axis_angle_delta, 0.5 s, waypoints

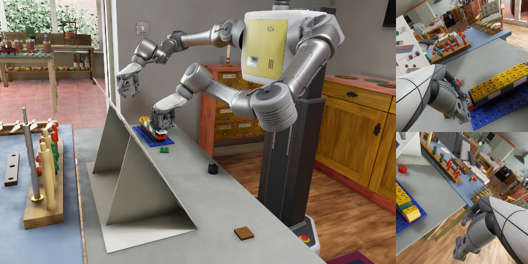R 548 -380 113, 0 0 -100, 98 20 0, 15, tips 16 29 122, 18 72 123, 7 47 80, -11 44 71. L 543 -56 59, 0 -17 -99, -100 4 -1, 5, tips 17 -36 123, 18 -66 124, 7 -48 68, -11 -47 60. Base. Camera 985 863 414, -52 -79 -33, -85 53 5

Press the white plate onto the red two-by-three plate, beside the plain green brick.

right position: 0.0 0.0 0.0; gripper: 1.5; thumb: 0.0 0.1 0.0; index: 0.0 0.0 0.0; middle: 0.0 0.0 0.0; ring: 0.0 0.0 0.0
left position: 0.0 -0.4 -1.1; rotation: -0.80 -0.45 0.41 1.6; gripper: 0.0; thumb: 0.0 -0.6 -0.2; index: 0.1 0.6 -0.3; middle: 0.0 0.1 0.0; ring: 0.0 0.0 0.0
base: 0.0 0.0 0.0
